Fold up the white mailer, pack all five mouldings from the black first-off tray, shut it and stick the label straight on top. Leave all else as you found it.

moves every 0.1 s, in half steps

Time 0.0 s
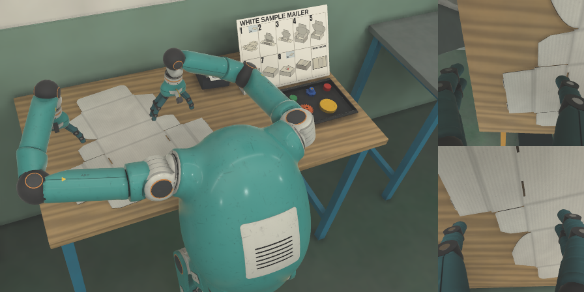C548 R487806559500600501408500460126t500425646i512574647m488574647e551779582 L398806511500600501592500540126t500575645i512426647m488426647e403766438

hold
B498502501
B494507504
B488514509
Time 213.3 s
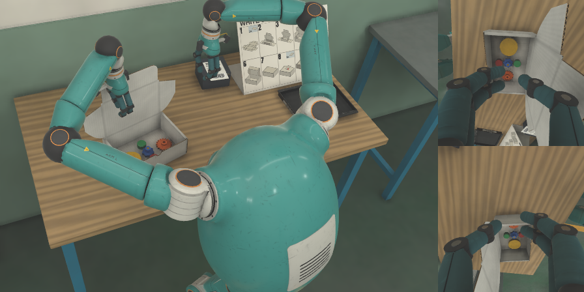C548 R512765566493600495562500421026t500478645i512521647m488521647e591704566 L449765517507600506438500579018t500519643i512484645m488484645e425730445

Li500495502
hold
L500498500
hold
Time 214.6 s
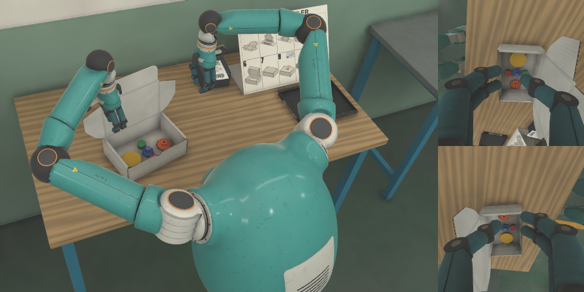C548 R509765548493600495561500421026t500478645i512521647m488521647e588704549 L445764499507600506439500579026t500522645i512479647m488479646e421730429

B481523498
B486517498
R501502504 B493509499
hold
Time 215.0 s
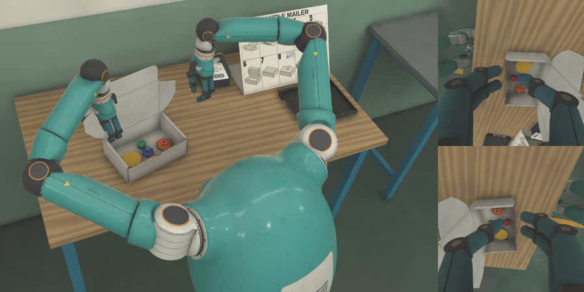C548 R508764540493600495561500421026t500478645i512521647m488521647e586704539 L444764491507600506439500579026t500522645i512479647m488479646e419730420

hold
hold
hold
hold
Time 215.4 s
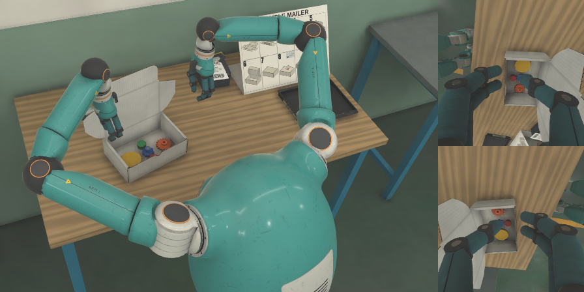C548 R508765541493600495561500421026t500478645i512521647m488521647e586704540 L444764492507600506439500579026t500522645i512479647m488479646e419730421

hold
hold
hold
hold
R497500503 L497500503
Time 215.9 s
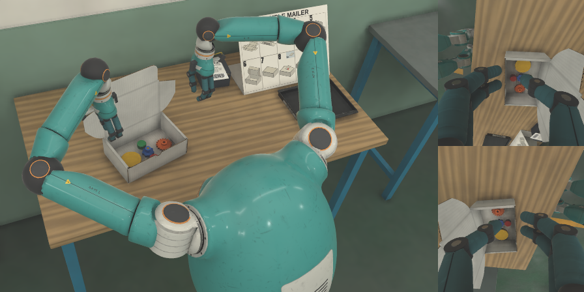C548 R508765541493600495561500421026t500478645i512521647m488521647e586704539 L444764492507600505439500579026t500522645i512479647m488479646e419730420

R477500528 L479500527
R458502552 L460502552
R449502565 L448504563
R447502565 L448504563
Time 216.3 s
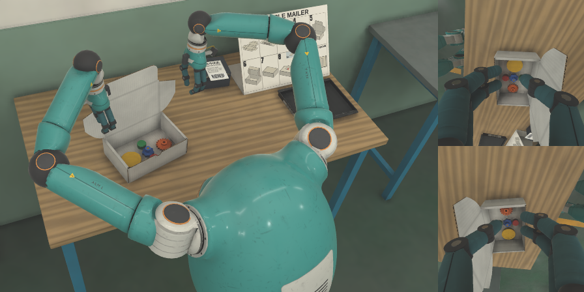C548 R500765550494600494561499421026t500478645i512521647m488521647e578706540 L437765501508600505439501579026t500522645i512479647m488479646e422730427

R448500563500498502500 L452504562
R448502563 L452508562
R450514562 L452516562500498502500
R455524555 L455520557
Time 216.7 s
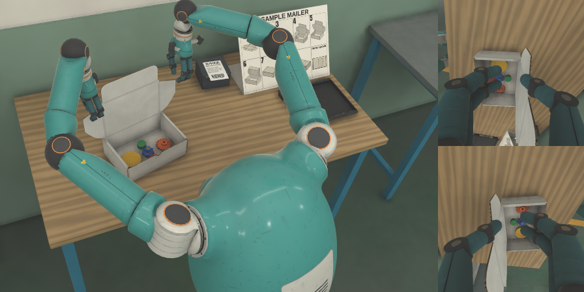C548 R489766564493600494562499421026t500478645i512521647m488521647e562712539 L426767514508600505439501579026t500522645i512479647m488479646e429729440

R473518535 L473514535
hold
hold
hold
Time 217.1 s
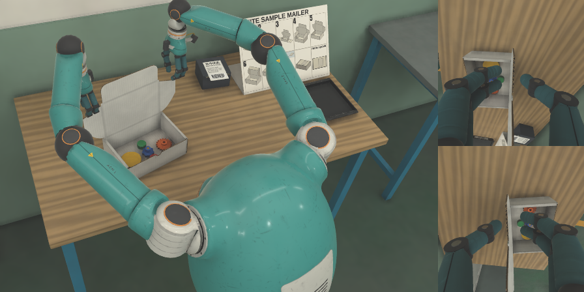C548 R486768568493600494562500421026t500478645i512521647m488521647e556715537 L423768519507600505438501579026t500522645i512479647m488479646e432729445

hold
hold
R500500502 L498502502
R500500502
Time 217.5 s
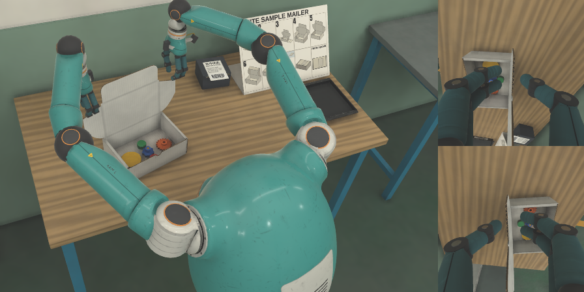C548 R486768568493600494561500421026t500478645i512521647m488521647e556715537 L423769519507600505438500579026t500522645i512479647m488479646e432729445

hold
hold
hold
R495524507497500497500 L493524506495500497500
R490548512492498493500 L488546511493500495500
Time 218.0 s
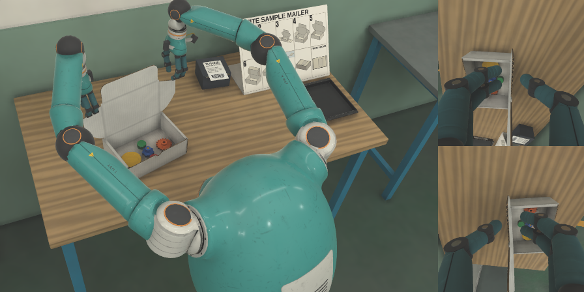C548 R486770569494600494561499421026t500478645i512521647m488521647e555717537 L422770519508600504438502579026t500522645i512479647m488479646e433730446

R494556510492498493500 L492554510495500495500
R498544502 L498544502498500498500
R502530498 L503530497
R502518498 L503518497
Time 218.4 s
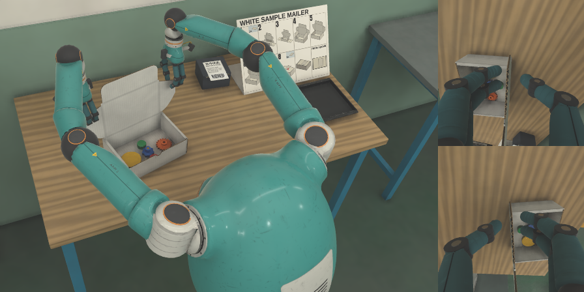C548 R485780570497599490562494422026t500478645i512521647m488521647e551723537 L421780520510599501439505579026t500522645i512479647m488479646e434735448

L500508500
hold
hold
R500500500
hold
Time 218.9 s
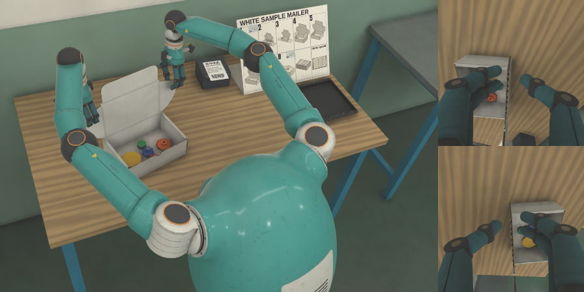C548 R485781570497599490562494422026t500478645i512521647m488521647e551723537 L421781520510599501438505579026t500522645i512479647m488479646e434735448

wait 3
L500498498
hold
L500500500
hold
Rt500505500i500494500m500494500 Lt500496501i500506500m500504501
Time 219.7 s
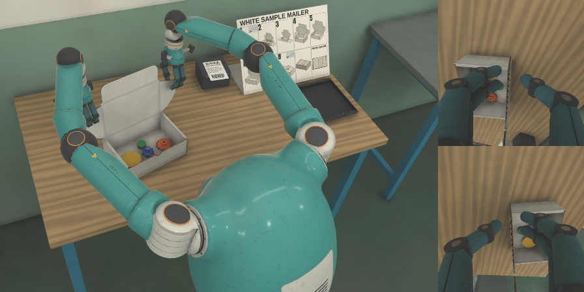C548 R485781570497599490562494422026t500478645i512521647m488521647e551723537 L421781520510599501438505579026t500522645i512479647m488479646e434735448

hold
Rt500505500m500494500 Lt500495500i500506500m500505500
Rt500505500i500494500m500494500 Lt500494500i500506500m500506500
Rt500505500i500494500m500494500 Lt500494500i500506500m500506500
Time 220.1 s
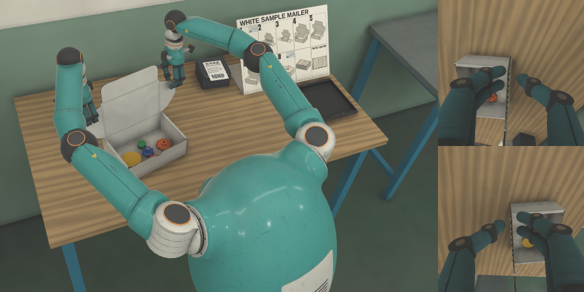C548 R485781570497599490562494422014t500484645i512515647m488515647e551723537 L421781520510599501438505579015t500517646i512485647m488484647e434735448

Rt500505500i500494500m500494500 Lt500494500i500506500m500506500
Rt500505500i500494500m500494500 Lt500494500i500506500m500506500
Rt500505500i500494500m500494500 Lt500494500i500506500m500506500
Rt500505500i500494499m500494499 Lt500494500i500506500m500506500
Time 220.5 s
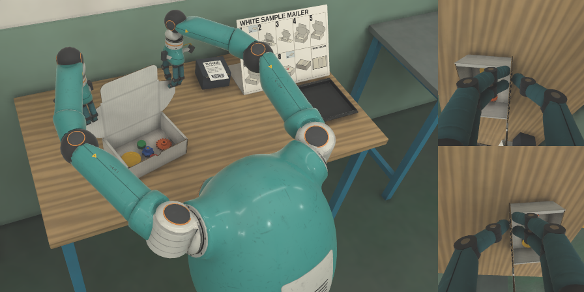C548 R485781570497599490562494422001t500490646i512508647m488508647e551723537 L421781520510599501438505579002t500510646i512492647m488491647e434735448

Rt500501500i500498499m500498499 Lt500496498i500504498m500503498
Rt500508496i500493497m500493497 Lt500489494i500510495m500509496
Rt500516492i500488494m500488494 Lt500481489i500515492m500514492
Rt500521488i500484491m500483491 Lt500480488i500516491m500515492
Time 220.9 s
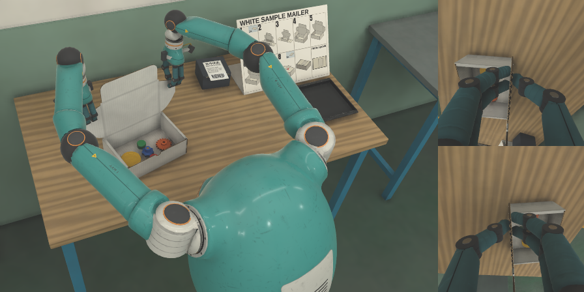C548 R485781570497599490562494422000t500492645i512507647m488506647e551724537 L421781520510599501438505579000t500508645i512493647m488493646e434735448

Ri500484492 Lt500480488i500517491m500516492
Ri500484492m500483492 Lt500480489
hold
Li500516492
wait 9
R502500498
hold
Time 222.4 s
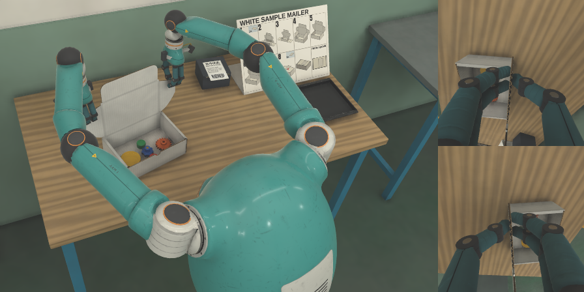C548 R485781570497599490562494422000t500492645i512506646m488506647e551723537 L421781520510599501438505579000t500507645i512494646m488493646e434735448

hold
hold
R508498490505516503500 L510500490503484503500
R516498480507532505500e555466517 L518500480505470505500
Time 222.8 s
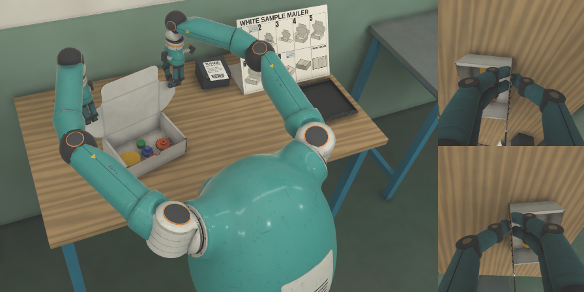C548 R486781569495600492558496419000t500492645i512506646m488506647e555722539 L422781520509600502435504576000t500507645i512494646m488493646e432736446

R515498476502536502500 L518498480502464502500
R510500481498536498500 L513498487500464498500
R505504487495538497500 L512504491497464497500
R503500485495538497500 L515500493497464497500
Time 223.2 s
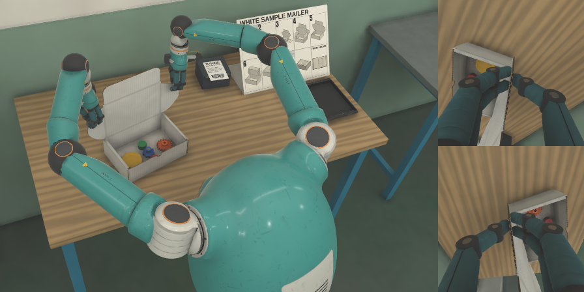C548 R488781565493600494533496406000t500492645i512505646m488507647e561718540 L425781516507600505417503555000t500507645i512494646m488492646e428737440

R506498480496536499500 L517498492499464496500
R505498478498536500500i500486493m500482491 L520498489501462496500
R503500479498536502500 L521500491502462498500
R503502479498536502500 L521502493502464498500
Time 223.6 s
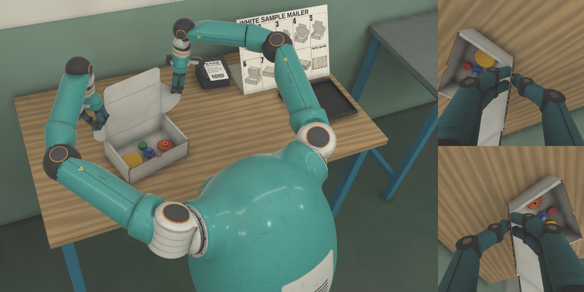C548 R489781561491599494506495400000t500492645i512505646m488507647e565715540 L429781514508599508405505530000t500507645i512494646m488492646e425737436

R502502479497536503500 L521502495502464498500
R500502480497536503500 L521502495502464498500
R499502478499536504500 L521502495503464497500
R501504477499536504500 L521504495505464497500
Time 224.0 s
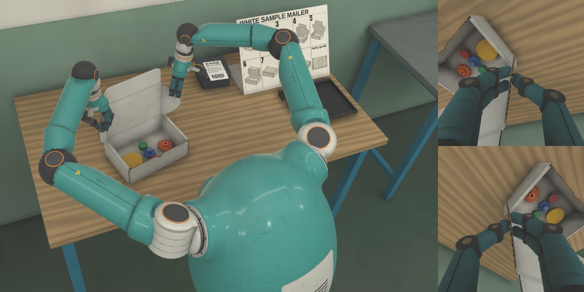C548 R490782557487599496479493402000t500492645i512505646m488506647e569712541 L433782512507599511400507503000t500507645i512494646m488493646e423738432

R501506477497536507500 L523504495507464496500
R499506478500536508500 L524506497507464496500
R499508478500536508500 L524508497509466496500
R499508478500536510500e520480496 L521508495512466497500
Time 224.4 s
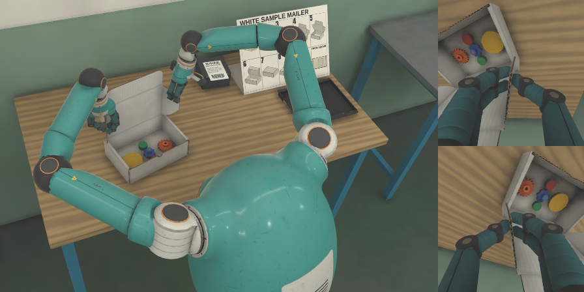C548 R490782552480598500454490412000t500492645i512506646m488506647e573709541 L438782511505598519403510476000t500507645i512494646m488493646e421739428

R501510477500534510500e518482496 L521510495512466497500
R501512477501532512500e518484496 L523512495512468497500
R500514480501530514500e519480494 L522512497514470499500
R502516479503528516500e517482494 L521516495516472498500
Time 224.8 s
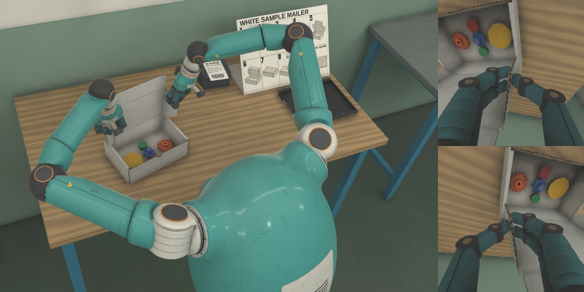C548 R490784547471596506435485425000t500492645i512506646m488507647e577705539 L442784510500596529412514455000t500507645i512494646m488493646e419741423

R504520481504526518500 L521518493518476500500
R506522480504522520500 L521520491520480500500
R505520487505514515500 L515520493516488500500
R504518489504506509500 L511516493513494501500
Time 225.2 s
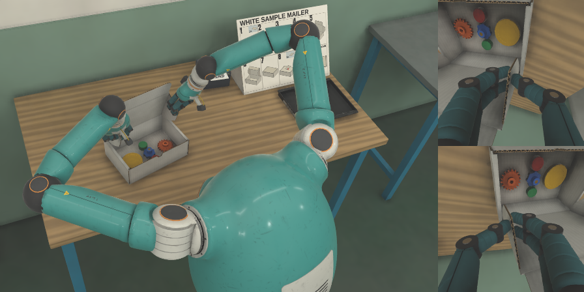C548 R490787542460590515427479435000t500493644i512506646m488507647e581702538 L447787508495591542419521445000t500507645i512493647m488493646e417744417

R500520484504500507500e517546523 L507516494511496502500e497508488
R501518487504502509500e539602545 L507514496509496502500e497510486
R502518491504502509500e541630546 L507514496509498504500e497512488
R501514496506500507500i500483491e532636534 L505512497509500504500
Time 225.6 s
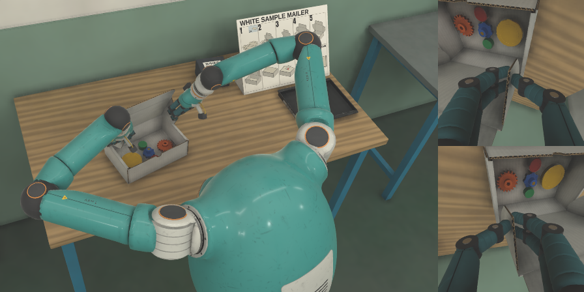C548 R491790539454587519428476435000t500493644i512507647m488506646e587719545 L448790507491587549421523444000t500507645i512493647m488493646e416746414

R507514503508502507500e529634522 L505514493509500502500
R508510507508502508500e527600510 L505512495509500502500t500481490i500518491
R507514503506502509500e521568503 L507516494507502505500
R507518496508500508500e518564500 L507520492510502506500
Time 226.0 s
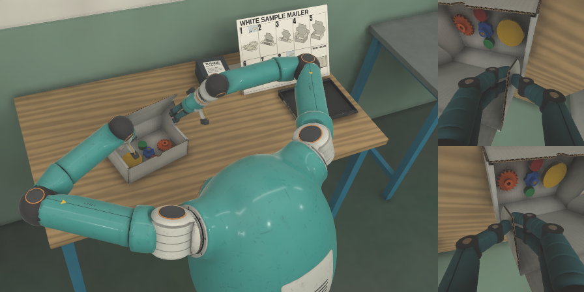C548 R492792538449583523429475435000t500493644i512507647m488507647e593741548 L449792506488583555420525446000t500507645i512493647m488493646e416748411

R509526494513498513500e525580494 L510528488514504509500e501540475
R510532492516496515500e530586489 L511536485517506511500e503562469
R510532492518494515500e532576487 L509536486517508513500e505558466
R511532493517492513500e531566485 L508536488517508513500e505552468
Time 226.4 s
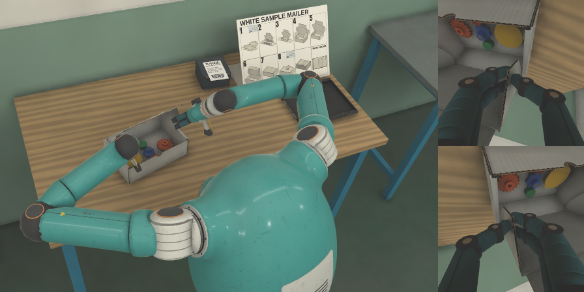C548 R494798536440574531433475430000t500493644i512507647m488507647e599757546 L451797503484574566416525452000t500507645i512493647m488493646e416758405

R509528496515492511500e529558483 L506534490515508511500e508552470
R505522497512494508500e521546485 L503526493510508508500e509546475
L501516496
Li500519489m500515493
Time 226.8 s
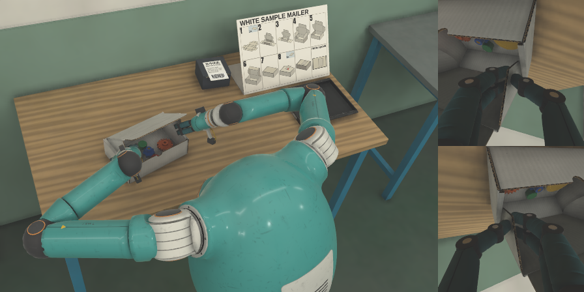C548 R495802536435567535438478425000t500493644i512507647m488507647e603767543 L452801502483567573412523458000t500507645i512493647m488493646e417766399

R500500500498500500500 L500506500498500500500
R500502500t500518490i500483491
hold
Lt500490495i500511495m500509497
Lt500499500i500501500m500501500
Lt500501500i500499500m500499500
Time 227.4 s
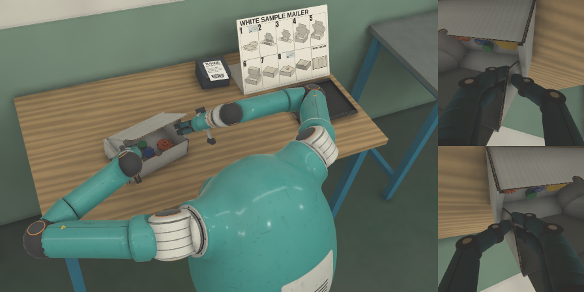C548 R495802536434567534438478425000t500493644i512507647m488507647e603767543 L452802502482566573412523458000t500508645i512491648m488492647e417767400

Lt500503500i500497500m500498500
Lt500503499i500497499m500497499
Lt500507500i500492499m500493500
Lt500517500i500485499m500485500
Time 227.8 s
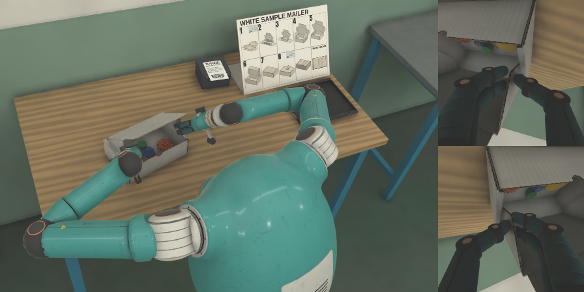C548 R495802536434567535438478425000t500493644i512507647m488507647e603767543 L452802502483567572412523458010t500514645i512486647m488487646e417767400

Lt500526500i500479500m500478501
Lt500530500i500476500m500475501
Lt500527500i500473500m500472500
Lt500524500i500472499m500471499
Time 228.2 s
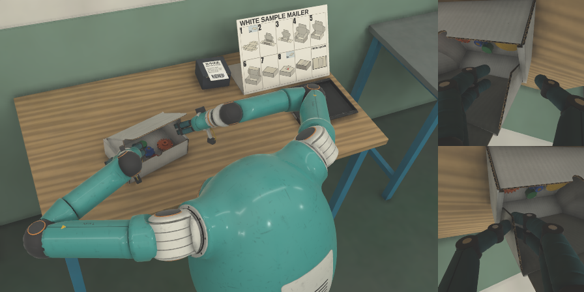C548 R495802536434567535438478425000t500493644i512507647m488507647e603767543 L452802502483567572412522458072t500547645i512458647m488458647e417767400

Lt500516500m500480499
Li500488499
hold
hold
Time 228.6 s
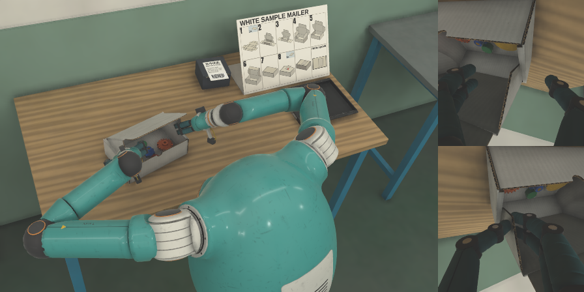C548 R495802536434567535438478425000t500493644i512507647m488507647e603767543 L452802502483567572412522458099t500559645i512442646m488443647e417767400

Lm500499500
Rt500517491i500482491m500482491
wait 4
L502498498e502508500
L506492490e505516495
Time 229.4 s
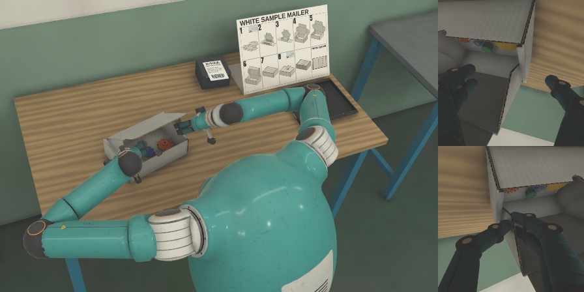C548 R495802536434567534438478425000t500493644i512507647m488507647e603767543 L452802502482567572412522458100t500559645i512442646m488442647e417767400

L512484481e506518490
L514476472e505516485
L511474465e505514476
L492476457e505514456
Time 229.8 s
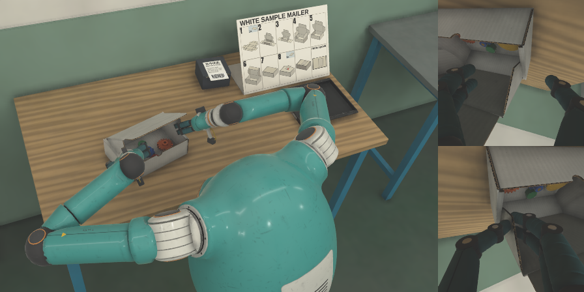C548 R495802536434567534438478425000t500493644i512506647m488507647e603767543 L454797496483567572412522458100t500559645i512442646m488442647e419771396

L464484447e507514423
L440492440e512512399
L427492438e519500389
L427488447498506502500e512468397
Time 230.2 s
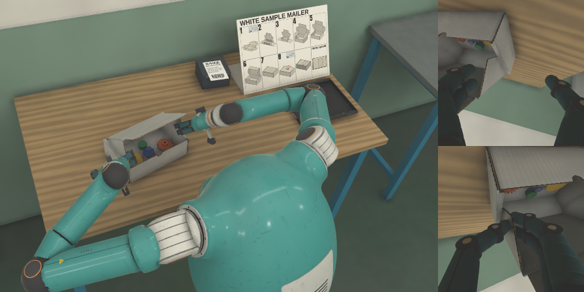C548 R495802536434567534438478425000t500492644i512506647m488507647e603767543 L443795483483567572412522458100t500559645i512442646m488442647e421772376

L441478464498522509500
L458468485498536517500
L469460499497548521500
L477458505495554522500
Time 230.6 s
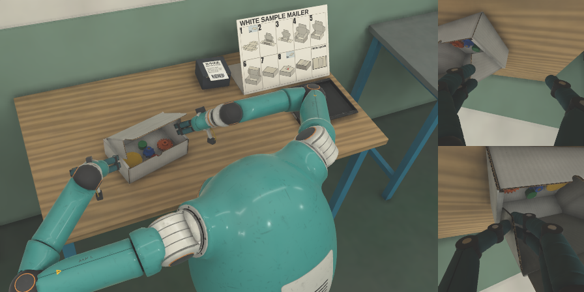C548 R495802536434567534438478425000t500492644i512506647m488507647e603767543 L433788478494568573402511481100t500559645i512442646m488442647e421756363

Rt500517492i500482490 L477456507497554523500
L484464512497554523500
L497480523495556524500
L510496535495556524500
